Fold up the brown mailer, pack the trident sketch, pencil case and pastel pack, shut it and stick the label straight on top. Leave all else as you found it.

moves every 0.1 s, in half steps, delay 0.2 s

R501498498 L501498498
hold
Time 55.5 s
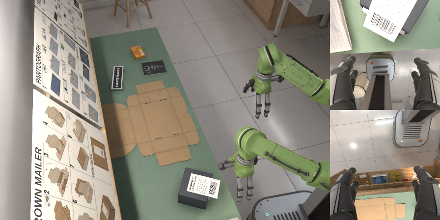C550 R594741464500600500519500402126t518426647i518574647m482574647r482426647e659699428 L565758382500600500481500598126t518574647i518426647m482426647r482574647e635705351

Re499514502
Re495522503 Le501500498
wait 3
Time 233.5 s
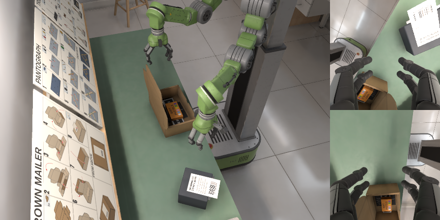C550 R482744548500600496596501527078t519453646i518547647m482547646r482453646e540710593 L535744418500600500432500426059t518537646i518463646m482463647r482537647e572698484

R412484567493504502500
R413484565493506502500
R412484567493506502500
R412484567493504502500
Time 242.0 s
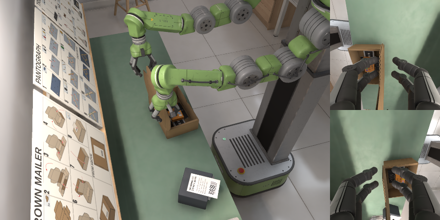C550 R473736509509598485595496530027t519479647i518521647m482522647r482478646e540690542 L497736443497598517407504464027t518521646i518478646m482478646r482522646e572688452

Rt500505500i500495500m500495500r500505500 Lt500496500i500504500m500504500r500496500
Rt500505500i500495500m500495500r500505500 Lt500496500i500504500m500504500r500496500
Rt500505500i500495500m500495500r500505500 Lt500496500i500504500m500504500r500496500
Rt500505500i500495500m500495500r500505500 Lt500496500i500504500m500504500r500496500
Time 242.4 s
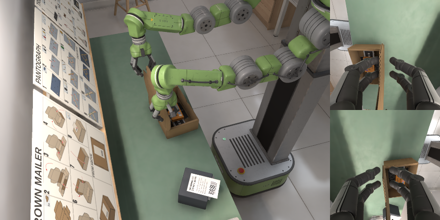C550 R473736509509598485595496530014t519485647i518515647m482516647r482484646e540690542 L497736443497598517407504464017t518515646i518483646m482483646r482517646e572688452

Rt500505500i500495500m500495500r500505500 Lt500496500i500504500m500504500r500496500
Rt500505500i500495500m500495500r500502500 Lt500496500i500499500m500505500r500496500
Rt500505500i500494500m500494500r500499500 Lt500496500i500499500m500499500r500495500
Rt500505500i500494500m500494500 Lt500496500r500495500
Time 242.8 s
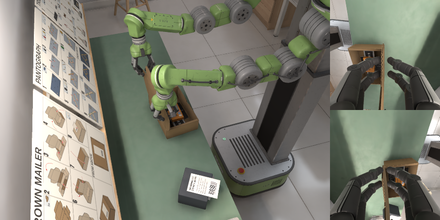C550 R473736509509598485595496530004t519491647i518510647m482511647r482488647e540690542 L497736443497598517407504464010t518511646i518485647m482486647r482513646e572688452

Rt500501499i500498499m500498499r500502499 Lt500496500r500495500
Rt500504498i500493497m500494497r500509497 Lt500496500r500495500
Ri500494497r500509498 Lt500499500m500501500r500498500
Lt500497499i500507498m500507498r500495498
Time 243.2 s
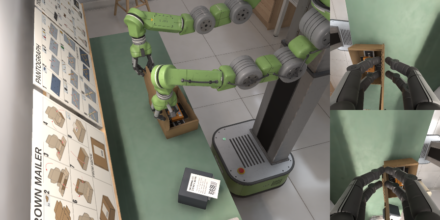C550 R473736509509598485595496530000t519493646i518507647m482506646r482489646e540690542 L497736443497598517407504464006t518506646i518484647m482484647r482507647e572688452

Lt500494497i500513496m500513496r500490495
Rr500505498 Lt500490495i500517493m500517493r500486492
hold
Li500512495
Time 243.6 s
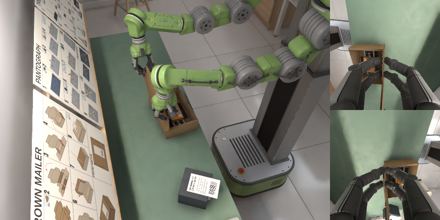C550 R473736509509598485595496530000t519494646i518506646m482506646r482490646e540690542 L497736443497598517407504464000t518503645i518489645m482489645r482503644e572688452

Lr500489494
hold
hold
hold
Rt500503499
L504496501
hold
Ri500496498
L503496503
hold
hold
hold
hold
hold
Rt500502498
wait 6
R504498501
hold
hold
hold
hold
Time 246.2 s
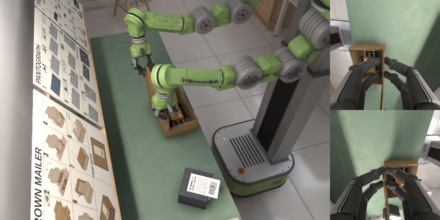C550 R473736509509598485595496530000t519493646i518506646m482506646r482490646e540691542 L497736443497598517407504464000t518503645i518489645m482489645r482503645e573688452

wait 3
Rt500502499 Lt500491495r500490495
hold
hold
Rt500501500i500498499m500497499r500504499 Lt500496498i500506498m500507498r500495498
Rt500496500i500504500m500503500r500499499 Lt500500501i500501500m500501500r500499500
Rt500490500i500510500m500509500r500494500 Lt500501500i500499500m500499500r500501500
Rt500489501i500512501m500510501r500493501 Lt500501500i500498500m500498500r500501500
Rt500493501i500509501m500509501r500494501 Lt500502499i500498499m500498499r500502499
Rm500504500 Lt500503499i500498499m500498499r500503499
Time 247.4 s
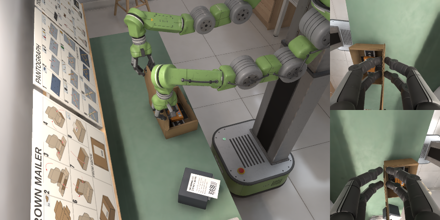C550 R474736509509598485595496530017t519483646i518516647m482514646r482485647e540691542 L497736443497598517407504464003t518505646i518487646m482487646r482505645e573688452

Ri500501500m500502500 Lt500510500i500494500m500494500r500509500
Lt500510501i500495501m500495501r500510502
Lm500497501r500508502
Rt500501500i500499500 Li500500501m500501501r500505501
